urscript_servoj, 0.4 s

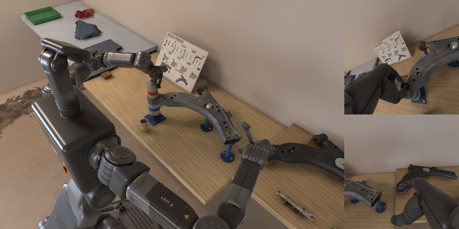R joints 66 83 -66 103 -94 39 -127, 507 -381 1051, 21 56 -80, 94 -35 0, 76, tips 15 1 125, 24 92 126, 6 92 125, -10 41 66, -21 39 59. L joints 82 44 -74 113 50 -101 86, 494 199 1051, 0 0 -100, -90 -43 0, 5, tips 15 -33 124, 15 -61 125, 7 -45 63, -10 -42 56, -22 -42 51. Torso joints 338. Base. Camera -140 -668 1833, 47 56 -68, 76 -65 -1
servoj([1.1535, 1.4456, -1.1579, 1.7944, -1.6485, 0.6881, -2.2183]) # right
rq_move(52) # right
set_thumb([0.015, 0.001, 0.125]) # right
set_index([0.024, 0.092, 0.126]) # right
set_middle([0.006, 0.092, 0.125]) # right
set_ring([-0.010, 0.041, 0.066]) # right
set_little([-0.021, 0.039, 0.059]) # right
servoj([1.4379, 0.7677, -1.2965, 1.9673, 0.8812, -1.7590, 1.4926]) # left
rq_move(241) # left
set_thumb([0.015, -0.033, 0.124]) # left
set_index([0.015, -0.061, 0.125]) # left
set_middle([0.007, -0.045, 0.063]) # left
set_ring([-0.010, -0.042, 0.056]) # left
set_little([-0.022, -0.042, 0.051]) # left
set_torso([0.338])
set_base([0.000, 0.000, 0.0000])

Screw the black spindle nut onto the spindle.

servoj([1.1528, 1.4458, -1.1582, 1.7935, -1.6478, 0.6867, -2.2197]) # right
servoj([1.4763, 0.8849, -1.2415, 1.9186, 0.9261, -1.7520, 1.3857]) # left
rq_move(255) # left
set_thumb([0.017, -0.049, 0.118]) # left
set_index([0.018, -0.046, 0.119]) # left
set_ring([-0.011, -0.043, 0.056]) # left
set_little([-0.021, -0.041, 0.051]) # left
set_base([0.000, 0.000, -0.0001])
